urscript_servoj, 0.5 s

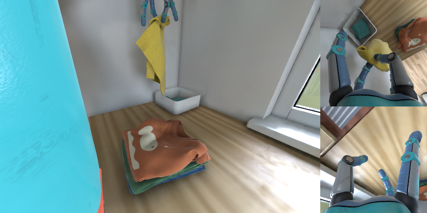R joints 78 74 -80 127 90 -72 -30, 371 -254 149, 1 9 -100, -15 98 9, 39, tips 0 -26 123, 90 0 114, 0 26 123, -96 0 108. L joints 98 101 -72 98 -73 96 -66, 421 483 396, 21 -1 -98, 5 -100 2, 3, tips 0 10 120, 75 0 122, 0 -7 118, -75 0 122. Torso joints 404. Base. Head 55 25. Camera 130 75 288, 52 74 -42, 82 -57 0
servoj([1.3629, 1.2990, -1.3984, 2.2110, 1.5792, -1.2540, -0.5276]) # right
rq_move(176) # right
set_thumb([0.000, -0.026, 0.123]) # right
set_index([0.090, 0.000, 0.114]) # right
set_middle([0.000, 0.026, 0.123]) # right
set_ring([-0.096, 0.000, 0.108]) # right
servoj([1.7075, 1.7551, -1.2549, 1.7121, -1.2692, 1.6786, -1.1458]) # left
rq_move(248) # left
set_thumb([0.000, 0.010, 0.120]) # left
set_index([0.075, 0.000, 0.122]) # left
set_middle([0.000, -0.007, 0.118]) # left
set_ring([-0.075, 0.000, 0.122]) # left
set_torso([0.404])
set_base([0.000, 0.000, 0.0000])
set_head([0.9583, 0.4352])

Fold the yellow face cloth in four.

servoj([1.3269, 1.3147, -1.3644, 2.1593, 1.6367, -1.1858, -0.8089]) # right
set_index([0.095, 0.000, 0.110]) # right
set_ring([-0.097, 0.000, 0.108]) # right
servoj([1.7432, 1.6199, -1.2351, 1.7075, -1.2969, 1.6860, -0.7313]) # left
rq_move(255) # left
set_thumb([0.000, -0.002, 0.113]) # left
set_middle([0.000, 0.008, 0.109]) # left
set_base([0.000, 0.000, 0.0005])
